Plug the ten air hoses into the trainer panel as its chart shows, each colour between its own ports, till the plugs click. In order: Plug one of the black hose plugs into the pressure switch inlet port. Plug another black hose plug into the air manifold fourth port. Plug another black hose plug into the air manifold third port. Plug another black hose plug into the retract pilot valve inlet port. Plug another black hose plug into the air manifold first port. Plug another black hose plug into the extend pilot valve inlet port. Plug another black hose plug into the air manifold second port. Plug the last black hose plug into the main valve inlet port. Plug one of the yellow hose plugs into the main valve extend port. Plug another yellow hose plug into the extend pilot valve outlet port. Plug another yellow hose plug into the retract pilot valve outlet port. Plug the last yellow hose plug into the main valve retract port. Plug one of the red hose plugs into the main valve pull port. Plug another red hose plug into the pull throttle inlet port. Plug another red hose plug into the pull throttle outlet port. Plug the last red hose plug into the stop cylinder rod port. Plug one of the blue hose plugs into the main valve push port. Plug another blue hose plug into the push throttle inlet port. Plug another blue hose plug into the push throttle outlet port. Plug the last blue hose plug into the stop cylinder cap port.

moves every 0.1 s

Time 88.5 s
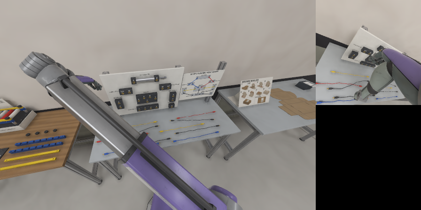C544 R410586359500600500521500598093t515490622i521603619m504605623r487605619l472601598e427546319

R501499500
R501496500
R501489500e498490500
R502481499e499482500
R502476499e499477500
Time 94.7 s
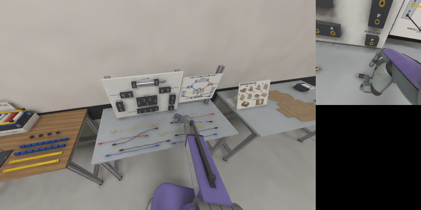C544 R539716416456590507516500599012t517526604i518569605m506536587r491531578l481532570e557662360

R507527501
R503514500
hold
hold
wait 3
R500498499
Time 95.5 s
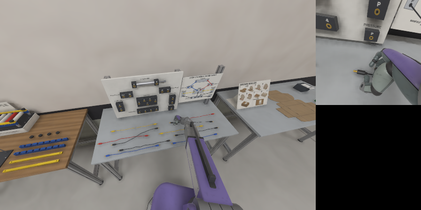C544 R540721416455589507516501599012t517526604i518569605m506536587r491531578l481532570e559668361

hold
hold
R501498499
hold
hold
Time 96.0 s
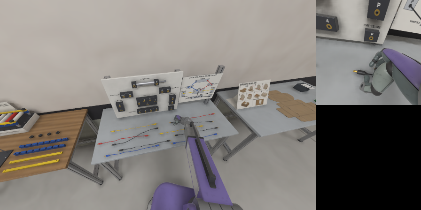C544 R540721416455589507516500599012t517526604i518569605m506536587r491531578l481532570e559668361

R492507502501499500500
R485514505501498500500
R486517505
R492515502
R497511500
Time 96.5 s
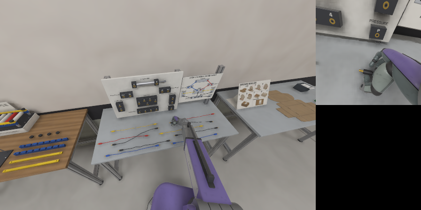C544 R535727418455589507514500599012t517526604i518569605m506536587r491531578l481532570e555673363

R500507500
R501505499
R501503499
hold
hold
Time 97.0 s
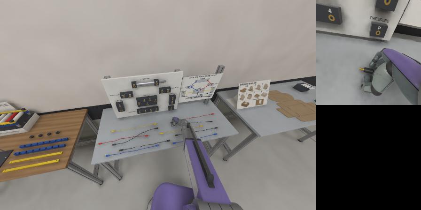C544 R535729418455589507514500599012t517526604i518569605m506536587r491531578l481532570e555676364

R500501499
R500503499
hold
Rt500499500
hold
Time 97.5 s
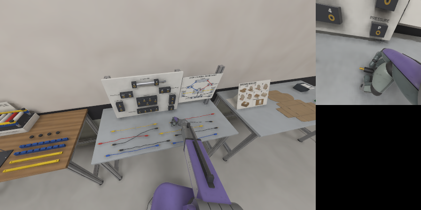C544 R535730418455589507514499599012t518526604i518569604m506536587r491531578l481532570e555676364

Ri499500501
Ri499500502
hold
hold
hold
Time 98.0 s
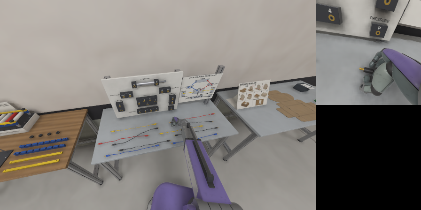C544 R535729418455589507514499599012t518526604i518569605m506536587r491531578l481532570e555676364

Rt500502500i500498501
Rt500505500i500496500
hold
Rt500504500i500496500
Ri501496500
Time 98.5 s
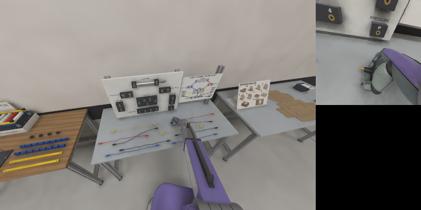C544 R535730418455589507514499599006t518530604i518565604m506536587r491531578l481532570e555676364

Ri500496500
Rt499502500i500496500
Rt499503501i500496500
Rt499504501i500496500
Rt499501500i500499500
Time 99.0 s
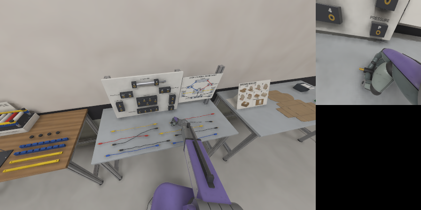C544 R535730418455589507514500599000t518533604i519560604m506536587r491531578l481532570e555676364

Rt500502499i501497498m500499498r500499499l501500499
Rt500506497i501494496m500498496r501499496l502499496
Rt500508496i502492495m500498496
Rm500498496r500499496l502500496
Rt499508497i501491496m500498496r500499496l502500496
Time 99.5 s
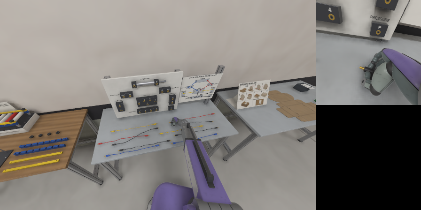C544 R535730418455589507514500599000t519535603i520559603m507534582r492530574l483531566e555676364

Ri501491496m500498496r500499496l502500496
Rm500499496r500499496l501500496
Rm500499496r500499496l501499496
R501496500m500499496r500499496l500500496
R501489500m500499496r500499496
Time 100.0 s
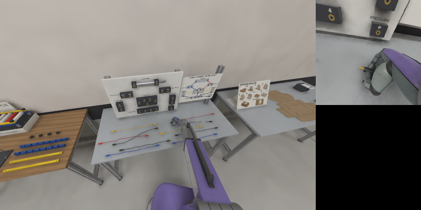C544 R535729418455589507514500599000t518535604i519559604m507532576r492529568l483530559e555676364

R500483499500503500500m500499496r500500496
R500481499500509500500t500504497i501494497m500500497r500500496l500500498
R500481499499515500500t500502498i501496498l501500499
R501481499498518499500m500501499r500501498l501500501
R501481501498520499500t499503497i501494496m500501499l501500501
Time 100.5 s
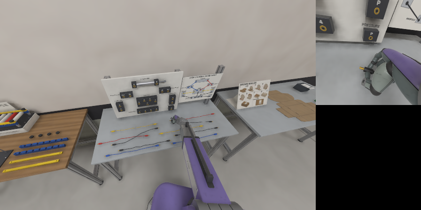C544 R535720418458590513534502594000t518535604i519560605m507532572r492529565l483531557e550668361

R502481504498521499500t499504497i501493496m500501498r499501498
R503484508498521499500t500505497i502492496
R505487511498521499500t500506496i502491495
R507490514498521499500t500507496r500500498
R508494516497522499500
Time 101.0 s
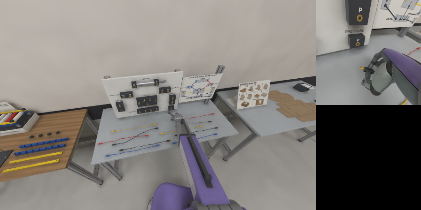C544 R538714423465591524564505576000t518535604i519559604m507533570r492529565l483531557e542661363

R507497517497522499500
R506498518497522499500
R505499517498521499500
R503500518498521500500
R502501518497521500500
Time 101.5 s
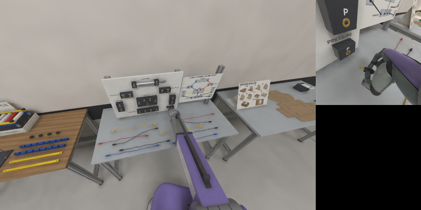C544 R540714432476592531587507548000t518536604i519559604m507533570r492529564l483531557e533660375

R499501518497522500500
R498501516498520500500
R498501514498517501500
R497502513498512501500
R497502514499507500500
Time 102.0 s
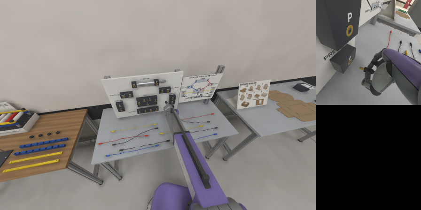C544 R539715440484593533597509522000t518536604i519559604m507533570r492529564l483531557e525660389

R498501510500504500500t501504497i501494497m500500499l500501500
R500499505t500502498i500496498m501500500l500500501
R501498500500500500500m500500501
Rm500500502r499500500l501500502
Rl501500502
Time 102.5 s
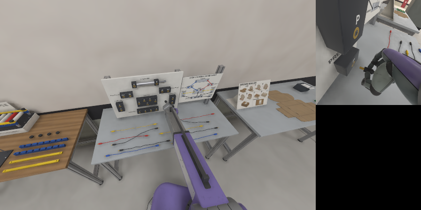C544 R539716442485593533598509520000t518535604i519560605m507533571r492529565l483531557e524661393

hold
hold
R499500504501506498500
R498500509502511496500
R497500510502510496500
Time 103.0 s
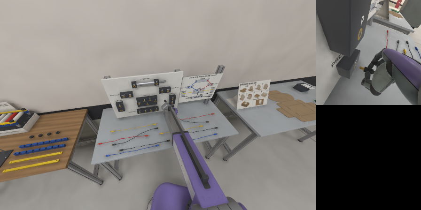C544 R539716444489593535599507513000t518535604i519560605m507533572r492529565l483531558e521662395

R498499508
R499499505
R500499504
R500499503
R500498502
